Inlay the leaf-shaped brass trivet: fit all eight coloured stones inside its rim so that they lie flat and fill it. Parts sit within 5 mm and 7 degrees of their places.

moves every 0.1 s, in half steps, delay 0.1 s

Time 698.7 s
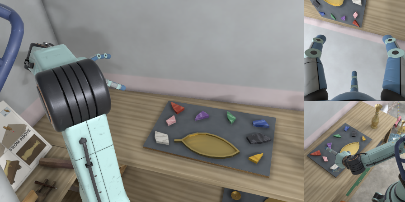C538 R446622446549568554429494570142t500418647i571541647m429541647e461561340

hold
B505499500
B517496500
B532492500
B545489499
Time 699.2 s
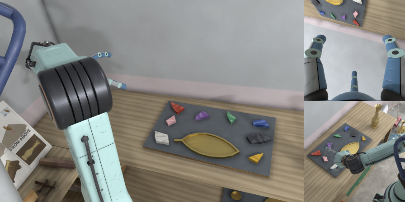C538 R447621449549568555429494570142t500418647i571541647m429541647e463561343

B551487499
B548488500
B540490500
B526494500
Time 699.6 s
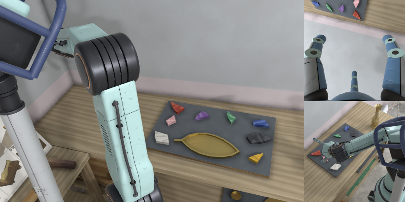C538 R458622470549569554429495570142t500418647i571541647m429541647e472561362

hold
hold
hold
hold
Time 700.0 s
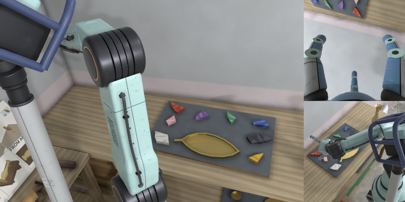C538 R460622473549568554429494571142t500418647i571541647m429541647e475561368

hold
hold
hold
hold
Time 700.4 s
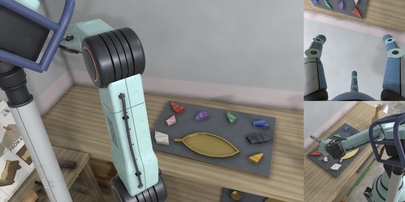C538 R460622473549568554429494570142t500418647i571541647m429541647e475561368

hold
hold
hold
hold
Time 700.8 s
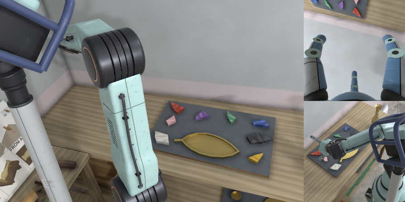C538 R460622473549568554429494570142t500418647i571541647m429541647e475561368

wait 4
Rt500501500i499500500m501500500
R503506500500492500500t500512500i490494500m510494500
R506516503497484500500
R513530504494472497500t500511500i491495500m509495500
R518544507492460494500t500507499i491495499m509495499
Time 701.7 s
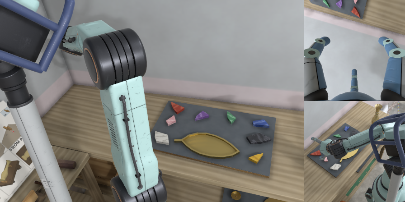C538 R460624474544569557424496564126t500429647i561535647m438535647e476560366

R524560507487452490500t500506500i491495500m509495500
R528574508483446486500t500505500i491495500m509495500
R531582506482444487500t500506500i490494500m510494500
R533584501480446489500t500507500i490494500m510494500
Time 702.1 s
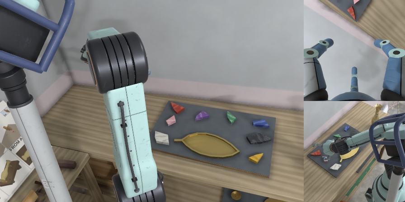C538 R465638476528573563406508532106t500436647i552530647m448530647e477560362

R531584497479452490500t500508500i490494500m510494500
R533588493479458490500t500508500i490494498m510494498
R531592489476462487500t500508500i490494495m510494495
R530598482469464483500t500508500i496498499m504498499
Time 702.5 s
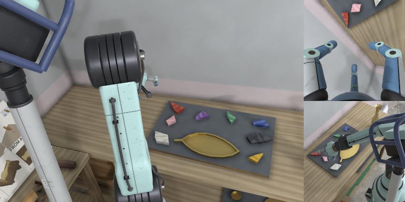C538 R472658475512581558402518496081t500446647i540523646m460523646e476560365

R530600476462464482500t500508500i497498497m503498497
R530606470456464485500t500509496i499500500m501500500
R528610469455464492500t500506499i490494496m510494496
R525614466453464496500t500503499i499500499m501500499
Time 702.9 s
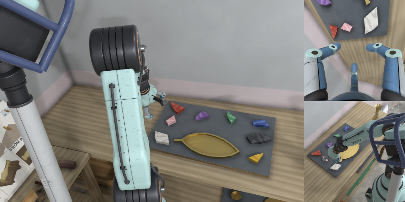C538 R478681468509593535409522464067t500456645i535520643m465520643e475563380

R521606470456470502500t500506499i494497498m506497498
R517596475462476504500t500514496i488493496m512493496
R511578483472484506500t500502499i499499499m501499499
R506558489480490506500t500497498i506503501m494503501
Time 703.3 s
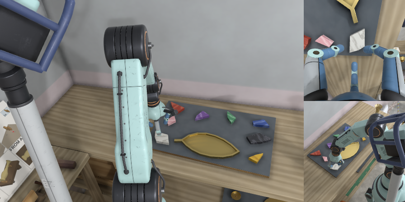C538 R482703462502600506419505442046t500466643i526515640m475515640e477572401

R503530494
hold
hold
R500500500500500500500
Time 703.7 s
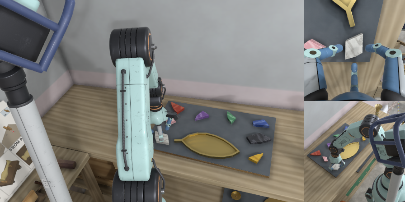C538 R483709460500600500421500439062t500460642i534519642m466519642e479577408

hold
R500502500
R500510500
R501520501
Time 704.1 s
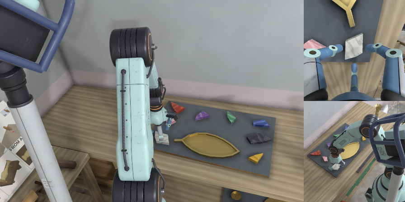C538 R483709460500600500421500439063t500460642i534520642m466520642e479577408

R501526501
R501528501501500501500
R500524500
R500518500
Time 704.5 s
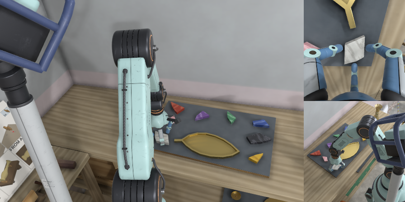C538 R483715461499600500421500439063t500460642i534520642m466520642e479580412

R500512500
R500508500t500502498i496498494m504498494
Rt500506494
Ri496498494m504498494
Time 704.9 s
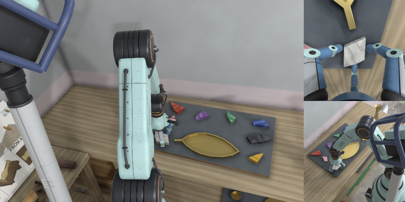C538 R483717461500600501421500439060t500460641i532519639m468519639e480581414

Ri496498495m499500501
Rt500501502i498498500m502499500
Ri495496500m506496499
Rt500505502i492494499m510494496
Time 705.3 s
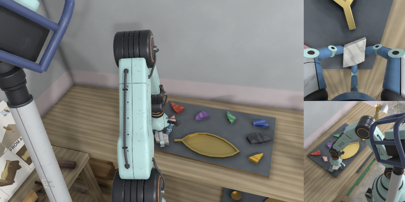C538 R483717461499600501421500439055t500464638i530518636m469518637e480581414

Rm508495497
Rt500508497i492495495m508496495
R500496500t500508496
R500488500m507496496
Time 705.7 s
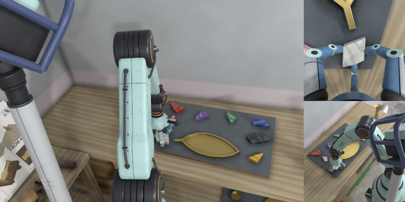C538 R483717461500600501421500439052t500464640i529517636m472516636e480581414

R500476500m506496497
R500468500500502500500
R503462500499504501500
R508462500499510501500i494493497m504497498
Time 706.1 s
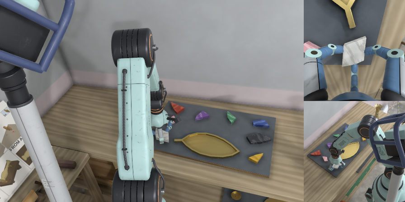C538 R483712461499600501420500440050t500464639i528518635m473516634e479579411

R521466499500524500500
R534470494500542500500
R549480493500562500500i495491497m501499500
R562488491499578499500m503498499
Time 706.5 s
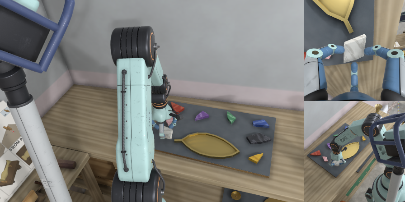C538 R488705460499600501408499461045t500467638i527517634m476514633e481575405

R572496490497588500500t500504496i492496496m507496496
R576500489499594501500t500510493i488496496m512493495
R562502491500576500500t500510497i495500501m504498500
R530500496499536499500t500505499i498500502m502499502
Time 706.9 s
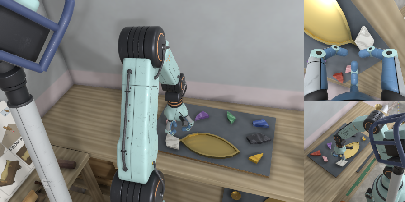C538 R504704457498600501403498525024t500477632i516509630m484509630e486575404

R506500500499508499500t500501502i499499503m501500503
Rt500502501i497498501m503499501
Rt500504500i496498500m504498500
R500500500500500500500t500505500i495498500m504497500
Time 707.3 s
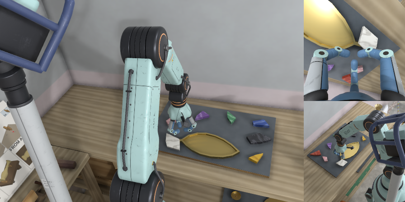C538 R506704457499600500406499534019t500481633i514508633m486509632e488575404

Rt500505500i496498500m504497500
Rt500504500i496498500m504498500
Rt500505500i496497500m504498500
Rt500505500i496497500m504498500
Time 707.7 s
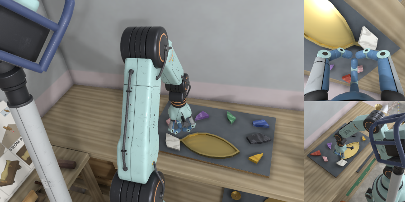C538 R506704457499600500406499534008t500487633i510506633m490506632e488575404

Rt500505500i496497500m504498500
Rt500500499i500501500m499500500
R500500500500498497500t500485501i514509500m486508500
R499500499500494494500t500477502i523514505m476514505
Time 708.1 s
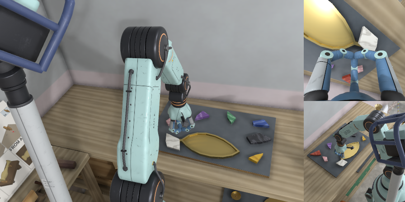C538 R506704457499600500406499534002t500490633i507504633m492505633e488575404

R494500497500490492500t500478507i526515509m475514509
R490500496500484486500t500483507i518510508
R487500493501476479500t500490506
R486502492503470475500
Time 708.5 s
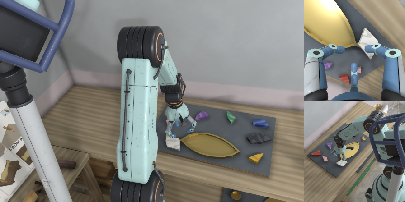C538 R505704457508600501403508524058t500465640i533519641m467519641e486575403

R484504490506466475500
R483504489507464476500t500497501
R483504486508462480500t500500499
R483506486510462484500t500500499
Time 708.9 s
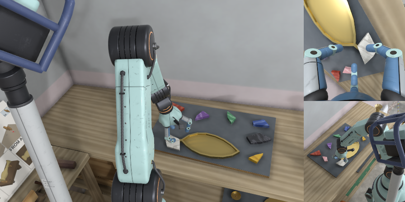C538 R502705454525596509403525499063t500460642i534520642m465519642e481573401

R483506489510466490500t500501500
R483508489510466493500t500499500
R486508489508468497500
R484508487507470501500t500499500
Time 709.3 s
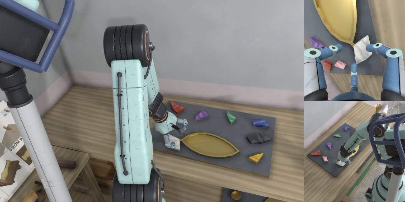C538 R498706452527593524409533475063t500460641i535520642m465519642e478570398

R487510487504474504500
R489510489501478507500
R490508493500482506500
R493508493500484506500
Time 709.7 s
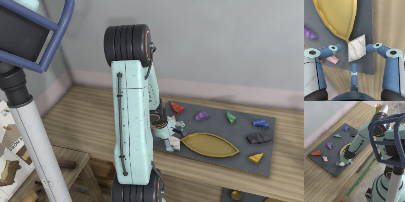C538 R495708450520593530413531461064t500460641i535520642m465519642e479570397

R494506494499488504500
R497502497
R499502499499498501500
hold
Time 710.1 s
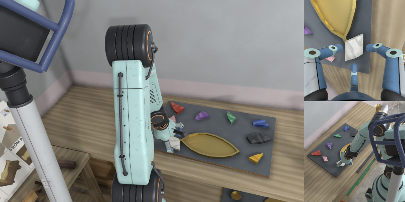C538 R494709449516594531415529455064t500460642i535520642m465519642e480570397

R500500500
hold
hold
R501506504
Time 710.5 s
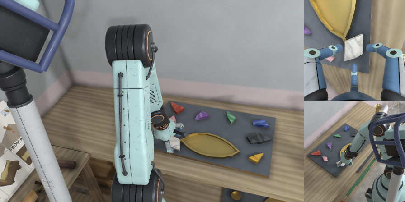C538 R494709449515594530415528455064t500460642i535520642m465519642e480570397

R504514507
R504518507
R504518507t500502498i498499498m502499498
R503518506t500504499i496498499m504498499
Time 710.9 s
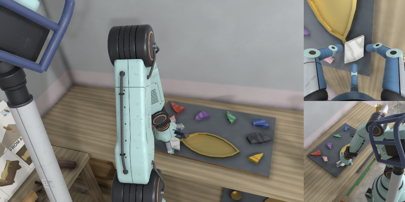C538 R495712451515594530415528455064t500460641i535520642m465519642e481572400

R501514504t500502498i499499498m501500498
R501510501t500502500i497498500m503499500
R501506501t500504499i495497499m506497499
Rt500506499i493496499m508496498
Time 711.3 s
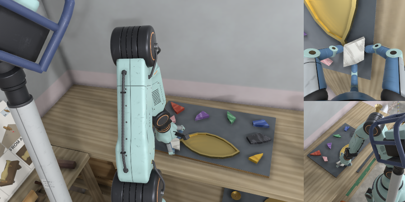C538 R495715451515594530415528455057t500463640i531518639m468518640e481574403

Rt500506498m507496497
R500502506t500506498i494496499m507496497
Ri494496499
hold
Rm506496498
hold
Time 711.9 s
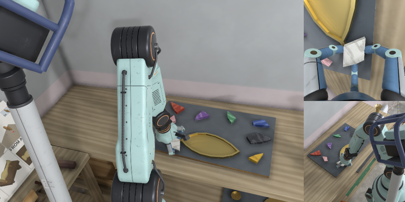C538 R495715451515594530415528455053t500464640i529517638m471517639e481574404

hold
R501496504
R500490503
R499480501
R499474499
R500470497503498500500
